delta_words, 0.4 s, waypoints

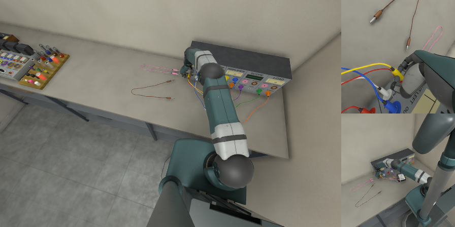R 149 801 682, 57 82 4, -80 55 25, 2, tips 18 34 106, 19 57 108, 6 46 63. Base. Camera 1756, 0 91 41, 100 0 0

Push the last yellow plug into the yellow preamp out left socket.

R down 1 away 1 tipaway 0 close 2t501509496i501491495m500500499 B500500500
